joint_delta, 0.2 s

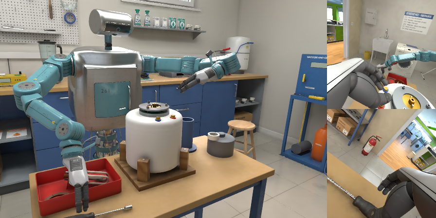R joints 79 36 -86 63 50 -47 50, 682 -294 780, 0 0 -100, 99 -13 0, 46, tips 15 16 124, 21 77 126, 4 78 125. L joints 101 25 -77 33 142 -95 -20, 578 146 1086, -63 -48 -61, -59 81 -3, 16, tips 15 -31 124, 24 -62 125, 6 -63 125. Torso joints 247. Base. Camera 1330 -410 1243, -82 51 -26, 52 85 3

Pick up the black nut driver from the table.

R501502500505499498501499t500500500i500500500m500500500 L492524514540490569583499t500500500i500500500m500500500 T499 B500500500
